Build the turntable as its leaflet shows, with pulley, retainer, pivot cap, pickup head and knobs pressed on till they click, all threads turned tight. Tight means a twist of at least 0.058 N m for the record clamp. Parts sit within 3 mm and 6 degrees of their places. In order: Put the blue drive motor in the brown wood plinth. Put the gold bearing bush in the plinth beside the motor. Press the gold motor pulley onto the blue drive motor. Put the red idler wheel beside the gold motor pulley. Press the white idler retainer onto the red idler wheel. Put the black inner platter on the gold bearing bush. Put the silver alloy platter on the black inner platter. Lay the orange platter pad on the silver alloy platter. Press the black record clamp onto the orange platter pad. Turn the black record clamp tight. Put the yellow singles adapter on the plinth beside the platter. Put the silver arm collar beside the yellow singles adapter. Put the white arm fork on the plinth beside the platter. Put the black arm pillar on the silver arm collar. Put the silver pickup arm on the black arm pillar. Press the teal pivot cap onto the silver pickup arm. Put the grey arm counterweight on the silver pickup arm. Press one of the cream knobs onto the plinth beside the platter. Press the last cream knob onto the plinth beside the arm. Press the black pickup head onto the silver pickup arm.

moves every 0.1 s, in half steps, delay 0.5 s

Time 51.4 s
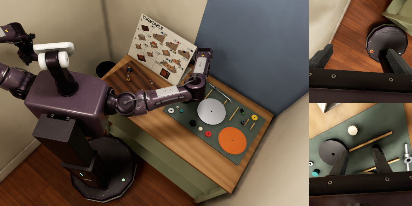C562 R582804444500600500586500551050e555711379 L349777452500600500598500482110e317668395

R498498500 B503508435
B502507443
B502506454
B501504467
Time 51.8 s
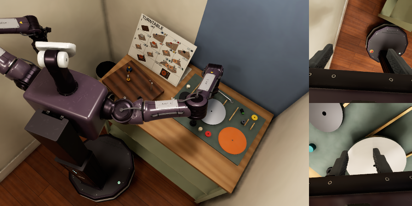C562 R592804415500600500594500535050e554711356 L365777466500600500593500464110e323668416

B500502481
hold
hold
hold
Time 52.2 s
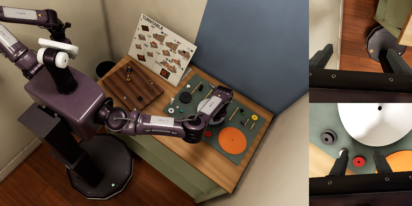C562 R598804383500600500599500515050e548711332 L385777478500600500584500446110e334668437

hold
hold
R498514498
R498528498
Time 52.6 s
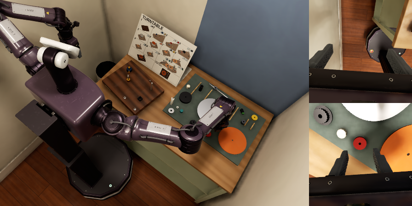C562 R598804371500600501600500509050e545711324 L392777480500600500580500441110e338668443

R498528500
R498520500e503518506
R498510498e502514502
R497502496
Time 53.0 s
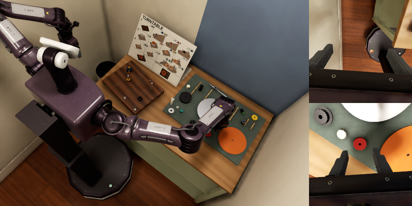C562 R598804371500600500600500509050e545711324 L392777480500600500581500441110e338668443

hold
hold
R496518499
R495538497
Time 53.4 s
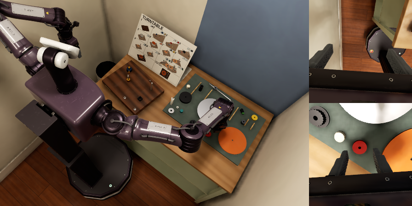C562 R598810372500600501600500509050e546714326 L392777480500600500581500441110e338668443

R495544495
R495536497
R497520496
R498504498
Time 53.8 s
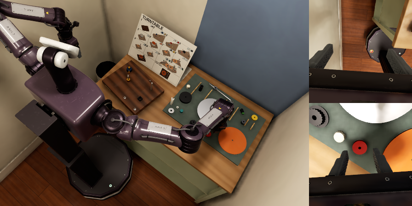C562 R598810371500600500600500509050e546714325 L392777480500600500581500441110e338668443

hold
R498496498500500500475
hold
hold
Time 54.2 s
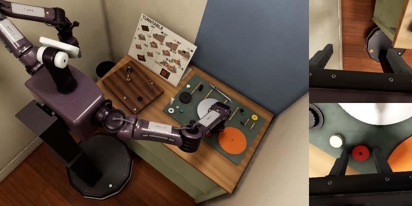C562 R597819371500600500600500509050e546717327 L392777480500600500581500441110e338668443

hold
hold
hold
hold
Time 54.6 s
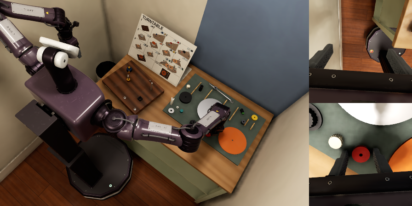C562 R597820371500600500600500509050e546717327 L392777480500600500581500441110e338668443

hold
R494470503
R487444509
R462440526
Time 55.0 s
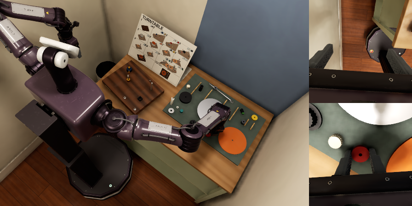C562 R598820371500600500600500509034e546717327 L392777480500600500581500441110e338668443

R437448545
R426458557
R423468564
R421472564
R421472563
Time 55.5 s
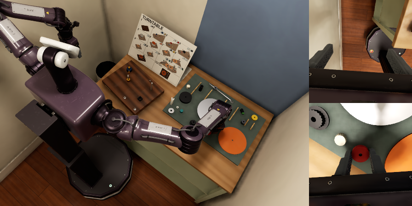C562 R596812372500600501600500509034e546716325 L392777480500600500581500441110e338668443

R421470563
R420470561e504476542
R420470561e503470548
R421470563e501464555
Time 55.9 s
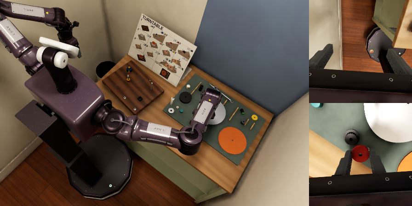C562 R580804385500600500600500509034e545714323 L392777480500600500581500441110e338668443

R421472563e498462562
R420472561e494460564
R422470560e491464567
R422470560e489474567
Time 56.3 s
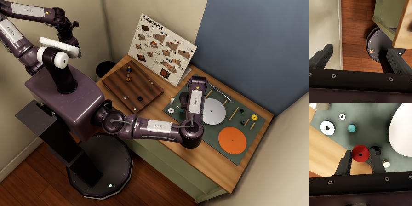C562 R563798399500600500600500509034e546711329 L392777480500600500581500441110e338668443

R420472561e482468573
R420472561e476466576
R423472562e472472577
R423476562e466470576
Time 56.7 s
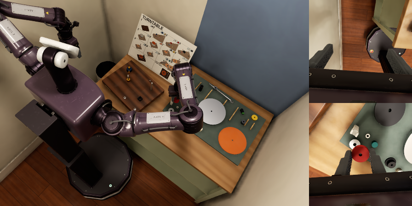C562 R546792413500600500600500509034e546702341 L391777481500600500580500441110e338668443

R421484563e461476579
R421494563e459490581
R421504563
R420510561
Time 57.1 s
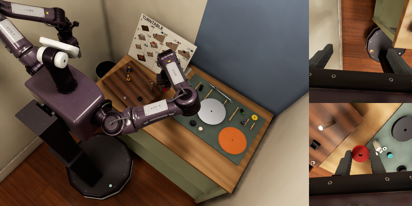C562 R529786427500600500600500509034e542695356 L391777481500600500581500441110e338668443

R422518560
R422522560
R422524560e437520574
R424524560e430518569
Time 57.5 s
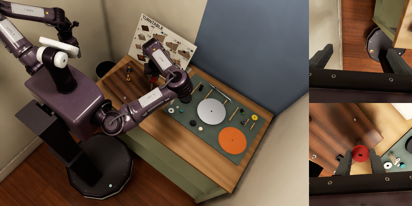C562 R511783442500600500600500509034e534690373 L391777481500600500581500441110e338668443

R428524557
R433522552
R448518539
R464512525
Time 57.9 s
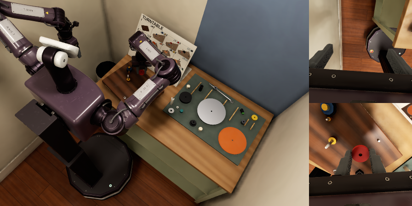C562 R494788456500600500600500509034e524694390 L391778481500600500581500441110e338668443

R484504511
R496500501
hold
hold
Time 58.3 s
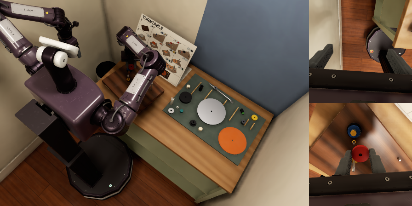C562 R478793469500600500600500509034e509699403 L391778481500600500581500441110e338668443

hold
hold
R503498495
R505498493
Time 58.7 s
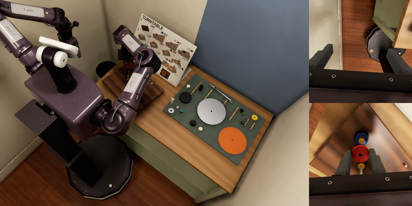C562 R475794472500600500600500509034e504701407 L391777481500600500581500441110e338668443

hold
hold
hold
R502514487498500500500
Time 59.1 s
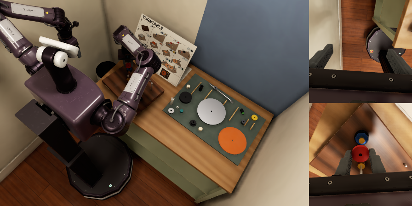C562 R475794472500600500600500509034e504701407 L391777481500600500581500441110e338668443

R502530479
R501532484
R500526492
R499520496
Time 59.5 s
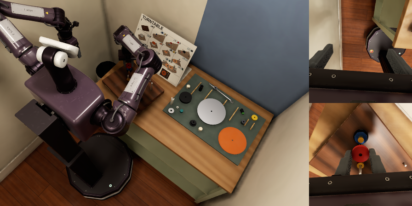C562 R475794471500600500600500509034e505701406 L391777481500600500581500441110e338668443

R499516496
R500512498
R502510498
hold
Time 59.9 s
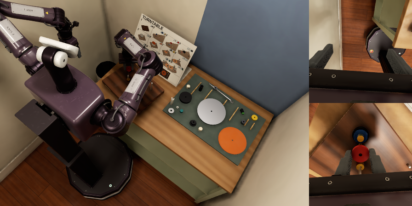C562 R476800469500600499600500509034e506704406 L391777481500600500581500441110e338668443

R501500496
hold
hold
R499506496e493500504
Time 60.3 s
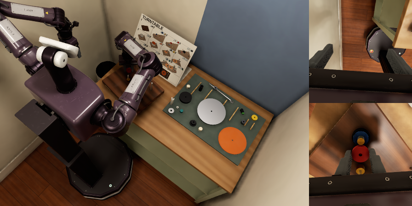C562 R476804469500600499600500509034e506706407 L391777481500600500581500441110e338668443

R500514498
R500510498
hold
hold
R501500496500500500511
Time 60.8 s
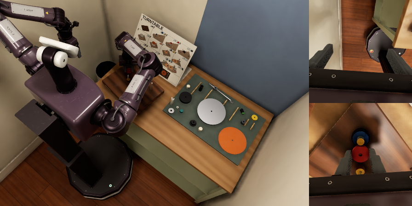C562 R476804469500600499600500509034e506707407 L391777481500600500581500441110e338668443

hold
hold
hold
hold
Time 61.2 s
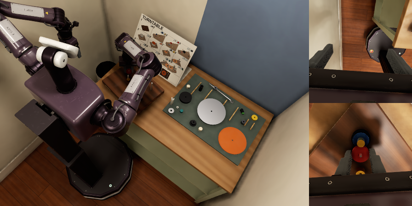C562 R476806469500600499600500509034e505707407 L391777481500600500581500441110e338668443

hold
R501484496500500500483
R503458495
R516436487
R535428473
R557436458500502500500e549456458
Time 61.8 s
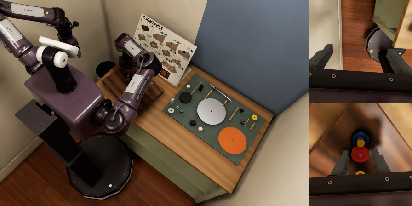C562 R476806469500600499600500509045e505707407 L391777481500600500581500441110e338668443

R571452447500504500500e557462448
R578466442500504500500e558474444
R580476441500504500500e557484440
R582482441500504500500e553488439
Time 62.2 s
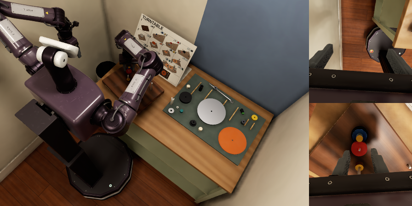C562 R477799468500600499600500509034e508702405 L391778481500600500581500441110e338668443

R582484441498504500500e547490438
R582488441498504500500e543492437
R584492439500504500500e540496435
R584498439500504500500e536498434
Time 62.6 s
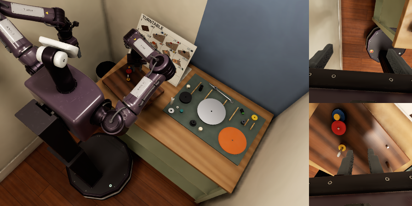C562 R492788458500600500600500507028e520694393 L391777480500600500580500441110e338668443

R584506439500504500500
R582514441500504500500
R581522443500504498500
R581528443500504498500
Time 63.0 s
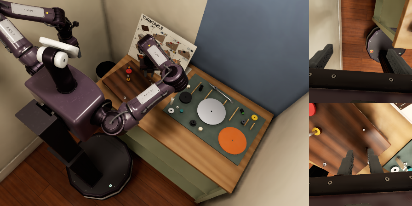C562 R509784445500600499600500504028e532692378 L391777481500600500581500441110e338668443

R579532444500504500500e517516452
R577534444e512514459
R571532447500502500500
R557530458500504498500
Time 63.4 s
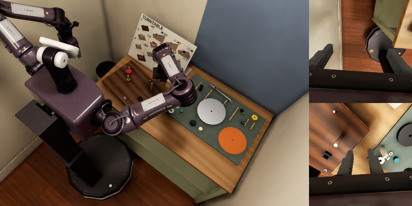C562 R528786433499600500600501501028e540693363 L391777480500600500581500441110e338668443

R537530472e509530486
R519522484e507526495
Re502512502
hold
